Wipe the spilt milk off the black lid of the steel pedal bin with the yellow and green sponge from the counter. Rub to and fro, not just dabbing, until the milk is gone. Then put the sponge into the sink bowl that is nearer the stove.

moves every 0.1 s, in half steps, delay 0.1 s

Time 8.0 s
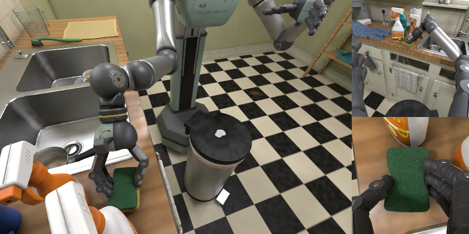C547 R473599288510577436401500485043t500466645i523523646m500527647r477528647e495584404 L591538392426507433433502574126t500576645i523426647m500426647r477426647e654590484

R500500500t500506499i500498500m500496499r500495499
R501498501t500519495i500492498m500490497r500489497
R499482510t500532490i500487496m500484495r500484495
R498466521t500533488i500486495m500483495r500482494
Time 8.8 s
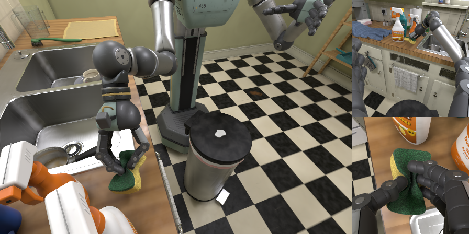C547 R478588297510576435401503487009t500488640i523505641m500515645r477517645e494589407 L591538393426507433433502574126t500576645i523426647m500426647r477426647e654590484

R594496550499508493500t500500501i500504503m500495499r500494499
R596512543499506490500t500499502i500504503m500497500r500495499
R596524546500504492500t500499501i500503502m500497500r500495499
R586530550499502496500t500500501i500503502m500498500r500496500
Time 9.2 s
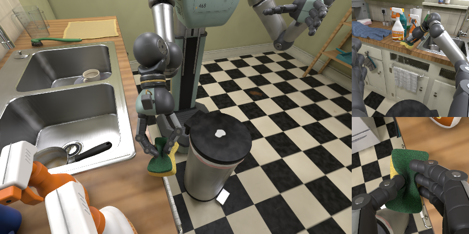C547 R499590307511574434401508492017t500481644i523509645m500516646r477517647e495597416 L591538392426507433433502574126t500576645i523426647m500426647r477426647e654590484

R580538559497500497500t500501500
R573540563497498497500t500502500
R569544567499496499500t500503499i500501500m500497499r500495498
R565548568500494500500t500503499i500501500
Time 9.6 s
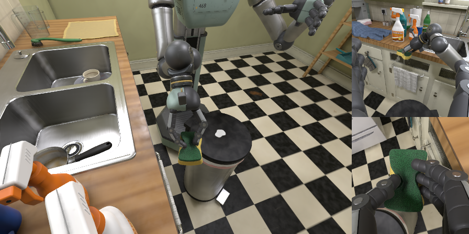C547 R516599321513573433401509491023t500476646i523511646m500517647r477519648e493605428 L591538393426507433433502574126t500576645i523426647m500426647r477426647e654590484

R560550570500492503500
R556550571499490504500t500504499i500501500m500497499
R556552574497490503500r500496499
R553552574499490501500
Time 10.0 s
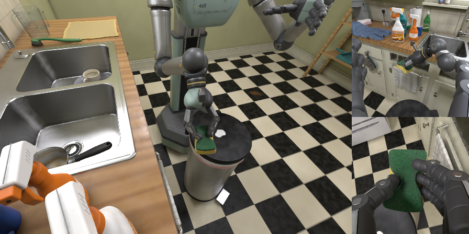C547 R529611336515572433401507484025t500474646i523512646m500517647r477519647e488612441 L591538393426507433433502574126t500576645i523426647m500426647r477426647e654590484

R552554575500490503500
R552554575500488506500t500505499e463512542
R548554574497488506500e462508535
R548556574499490504500e476508535
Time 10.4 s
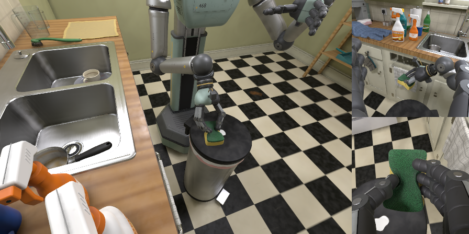C547 R540623352518572433403503477026t500474646i523512646m500517647r477519648e480615450 L591538393426507433433502574126t500576645i523426647m500426647r477426647e654590484

R549558575499488504500
R549558573500488506500
R550564574500488506500
R548562568500488506500e503506531
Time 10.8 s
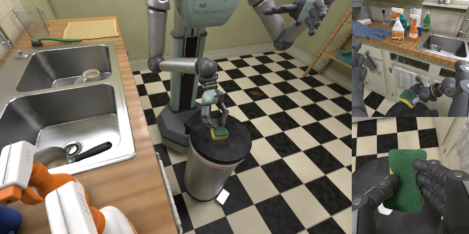C547 R551636368521573435405499468026t500473646i523512646m500517647r477519648e478616458 L591538393426507433433502574126t500576645i523426647m500426647r477426647e654590484

R546566567503488506500e505504531
R539564554503490506500
R534562543503490506500
R525552528503492506500
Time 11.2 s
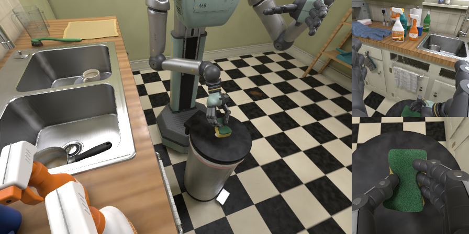C547 R560651380522575438408495461026t500473646i523512646m500517647r477519648e480617465 L591538393426507433433502574126t500576645i523426647m500426647r477426647e654590484

R514536514504496504500
R506528506504496504500
R501518501
R499512501
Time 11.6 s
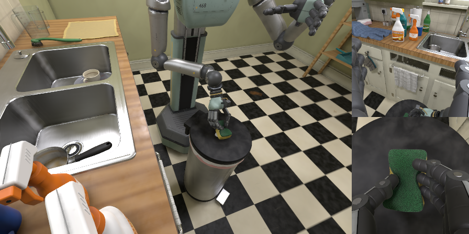C547 R563658382522577440410493458026t500473646i523512646m500517647r477519648e482617467 L591538392426507433433502574126t500576645i523426647m500426647r477426647e654590484

R499508501
R499508501
R497506500
R497504500
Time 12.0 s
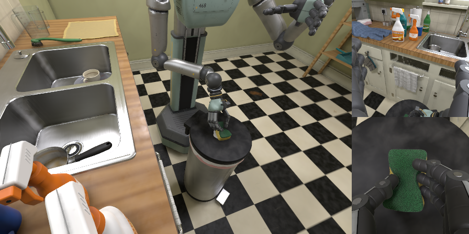C547 R563660382522577440410493458026t500473646i523512646m500517647r477519648e482617468 L591538393426507433433502574126t500576645i523426647m500426647r477426647e654590484

R499502501
R499502501e497500494
R499502501
R499504501
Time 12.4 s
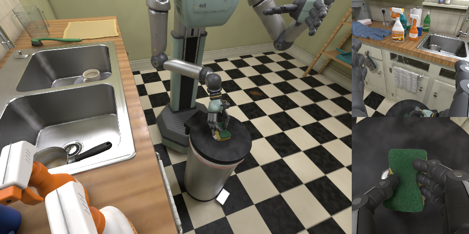C547 R562661382522577440409493458026t500473646i523512646m500517647r477519648e481617467 L591538393426507433433502574126t500576645i523426647m500426647r477426647e654590484

R499504501
R499504501
R499504501
R497504500
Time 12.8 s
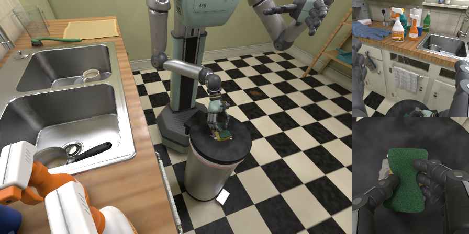C547 R563661382522577440410493458026t500473646i523512646m500517647r477520648e481617468 L591538393426507433433502574126t500576645i523426647m500426647r477426647e654590484

R497506500
hold
R499504501
hold
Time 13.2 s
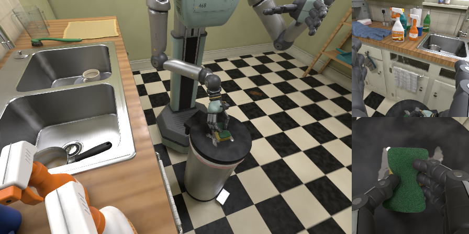C547 R562662382522577440409493458027t500473646i523512646m500518647r477520648e481617468 L591538393426507433433502574126t500576645i523426647m500426647r477426647e654590484

hold
hold
hold
hold
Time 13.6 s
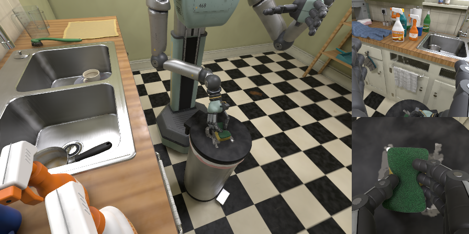C547 R562662382522577440409493458027t500473646i523512646m500518647r477520648e481617468 L591538393426507433433502574126t500576645i523426647m500426647r477426647e654590484

hold
hold
hold
hold
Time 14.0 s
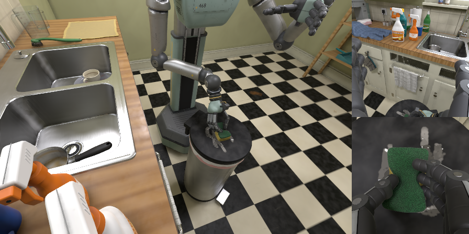C547 R563662382522577440409493458027t500473646i523512646m500518647r477520648e481617468 L591538393426507433433502574126t500576645i523426647m500426647r477426647e654590484

R506502503
R514502506
R523500509
R525500512
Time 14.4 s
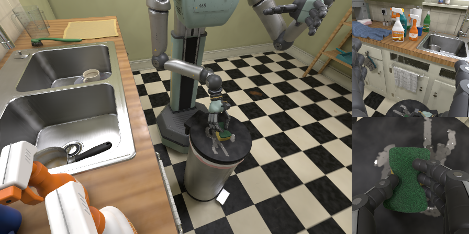C547 R565662383522577440409493458027t500473646i523512646m500519647r477521648e483617468 L591538393426507433433502574126t500576645i523426647m500426647r477426647e654590484

R507502504m500496499
R476502493
R449502485
R434502478
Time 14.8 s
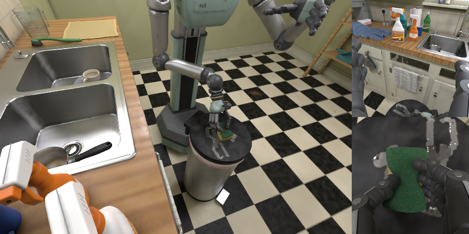C547 R562662382522577440410493458028t500473646i523512646m500518647r477520648e481617469 L591538393426507433433502574126t500576645i523426647m500426647r477426647e654590484

R441502477
R461502483
R500502497
R542502512
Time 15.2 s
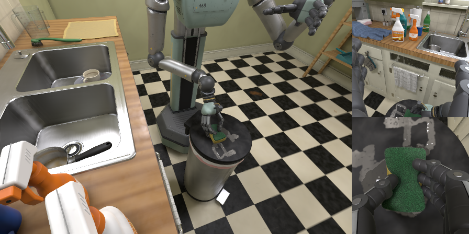C547 R555662379522577440410494458028t500473646i523512646m500519647r477520648e477617471 L591538393426507433433502574126t500576645i523426647m500426647r477426647e654590484

R578502525
R595502530
R585500529
R556500523
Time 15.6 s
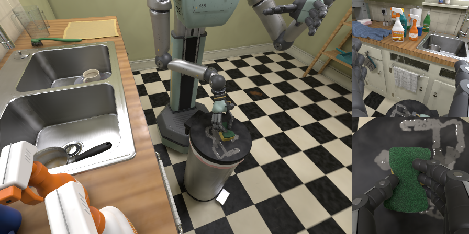C547 R572662384522577440409493458028t500473646i523512646m500519647r477521648e491617468 L591538393426507433433502574126t500576645i523426647m500426647r477426647e654590484

R507500510
R452502494
R414502484
R393502477
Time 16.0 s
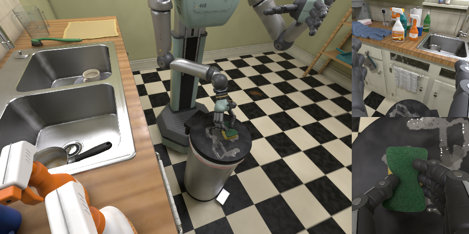C547 R566662384522577440410493458028t500473646i523512646m500519647r477520648e486618470 L591538393426507433433502574126t500576645i523426647m500426647r477426647e654590484

R391502475
R397502472
R417502470
R445502470
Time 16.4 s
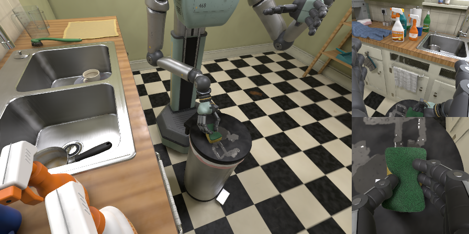C547 R546662378523577440410494458028t500473646i523512646m500519647r477520648e472617476 L591538393426507433433502574126t500576645i523426647m500426647r477426647e654590484

R482502473
R516504476
R554502489
R586500508
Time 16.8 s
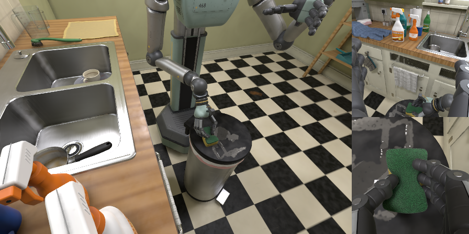C547 R549662374522577440409494458028t500473646i523512646m500519647r477521648e476617473 L591538393426507433433502574126t500576645i523426647m500426647r477426647e654590484

R602502526
R607500538
R606500545
R601500546
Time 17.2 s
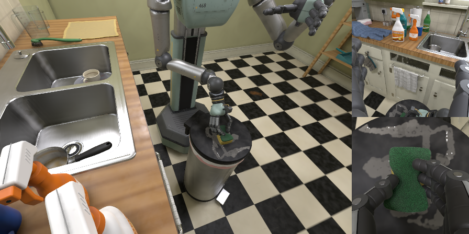C547 R570662380522577440409493458028t500473646i523512646m500519647r477521648e491617468 L591538393426507433433502574126t500576645i523426647m500426647r477426647e654590484

R579500546
R548502543
R507502535
R470502529
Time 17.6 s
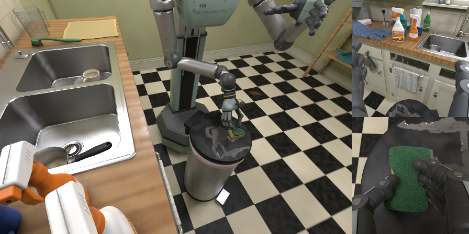C547 R581662389522577440409493458028t500473646i523512646m500519647r477521648e499616470 L591538393426507433433502574126t500576645i523426647m500426647r477426647e654590484

R433502512
R405502495
R390502477
R389502467
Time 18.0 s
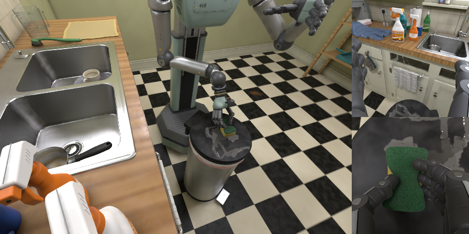C547 R564662388522577440410494458028t500473646i523512646m500519647r477520648e485617475 L591538393426507433433502574126t500576645i523426647m500426647r477426647e654590484

R403502464
R425502464
R472502474
R523502489
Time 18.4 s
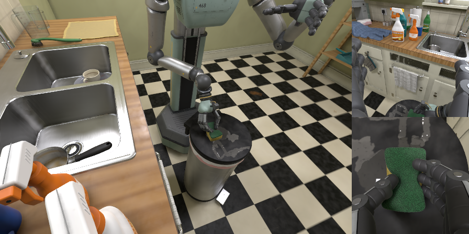C547 R550662381523577440410494458028t500473646i523512646m500519647r477520648e475617477 L591538393426507433433502574126t500576645i523426647m500426647r477426647e654590484

R566502505
R590502518
R588500523
R563500522
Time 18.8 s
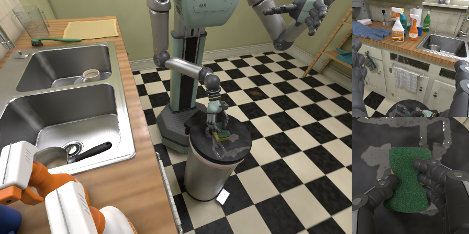C547 R566662384522577440409493458028t500473646i523512646m500519647r477521648e488617473 L591538392426507433433502574126t500576645i523426647m500426647r477426647e654590484

R516500507
R466500491
R437502478
R428502475
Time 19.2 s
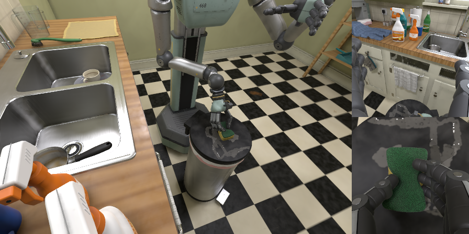C547 R563662383522577440410493458028t500473646i523512646m500519647r477520648e486618474 L591538393426507433433502574126t500576645i523426647m500426647r477426647e654590484

R445502481
R472502491
hold
hold
